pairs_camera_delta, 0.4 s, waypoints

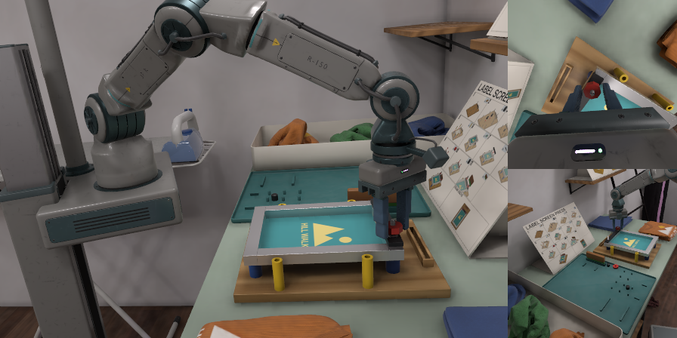R 238 98 735, 10 94 32, -85 24 -46, 40. Base. Camera 1256, -10 -94 -32

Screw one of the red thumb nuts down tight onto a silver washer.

position x=+0 y=+0 z=+0 rotation rx=-1.0 ry=-11.1 rz=-3.9 | base forward=+0 left=+0 turn_left=+0.0
